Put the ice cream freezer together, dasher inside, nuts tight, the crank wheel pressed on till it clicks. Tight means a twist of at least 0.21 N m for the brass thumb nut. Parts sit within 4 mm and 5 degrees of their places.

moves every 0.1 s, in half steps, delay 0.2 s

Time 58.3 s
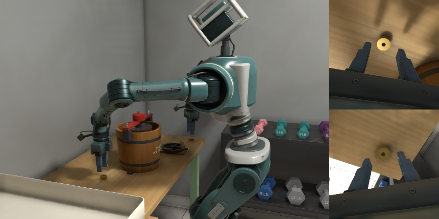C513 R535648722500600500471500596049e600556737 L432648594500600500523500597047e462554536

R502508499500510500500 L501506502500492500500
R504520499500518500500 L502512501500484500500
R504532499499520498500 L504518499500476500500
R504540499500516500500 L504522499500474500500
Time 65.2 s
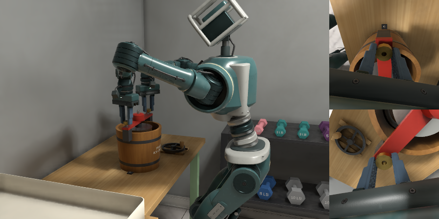C513 R478600661501600501422501437028e524553721 L458601605501600500415501553028e469523534

R498506501501432502500 L501504502500466500500
R498506501501480502500 L500506500500494500500
R496504501500538500500 L498504501500542500500
R498504501500584500500 L499502502502582499500
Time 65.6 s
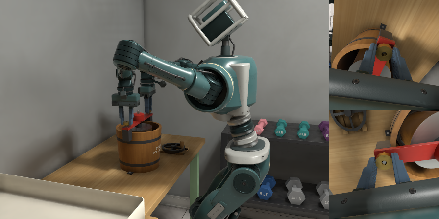C513 R479601661501600501479501402028e524553721 L458601605501600499402501521028e469522535

R498504501500608500500 L499500502502602499500
R498504501500612500500 L499500502501608498500e496514495
R498504501500612500500 L499500502501608498500
R498504501502612499500 L499500502502608499500
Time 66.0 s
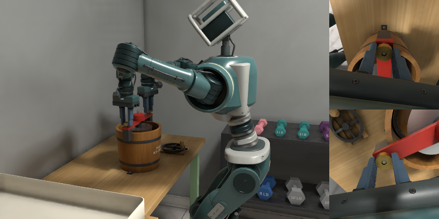C513 R479601661501600501438501422028e524553721 L458602605500600499422501563028e468524534

R498504501502614499500 L499500502500608500500
R498504501502612499500 L499500502499608498500e495512497
R498504501501612498500 L499500502501606498500
R498504501501612498500 L499500502502606499500
